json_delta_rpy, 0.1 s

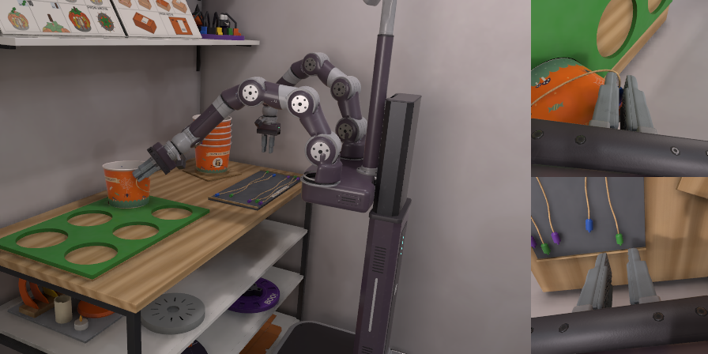R 454 -290 120, 0 0 -100, 100 4 0, 22. L 630 391 140, 55 62 -57, 28 50 82, 10. Base. Camera -361 1661 628, 37 -88 -29, -91 -40 6

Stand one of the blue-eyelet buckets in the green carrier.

{"left": {"position": {"x": -2.5, "y": 0.8, "z": -1.8}, "grip": 0.00}}
